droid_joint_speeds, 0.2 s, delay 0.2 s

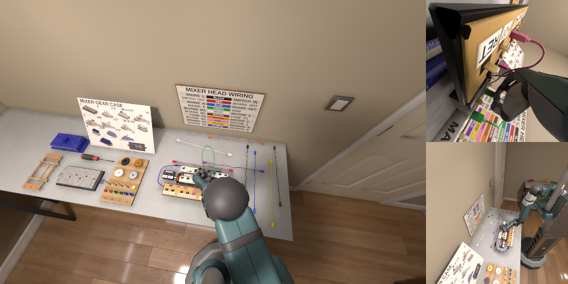R joints -103 71 109 -75 -77, -40 588 119, 41 85 -33, -90 44 2, 0, tips 17 44 107, 19 55 108, 7 46 61. Torso joints 813. Base. Head 82 58. Camera -50 241 931, 7 52 -85, 99 -14 0

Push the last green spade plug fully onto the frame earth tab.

[0.00, 0.00, 0.00, 0.00, 0.00, 0.90, -0.003, -0.041, 0.007, -0.005, 0.033, 0.007, 0.000, 0.002, 0.013, 0.000, 0.000, 0.000, 0.00, 0.00, 0.00]
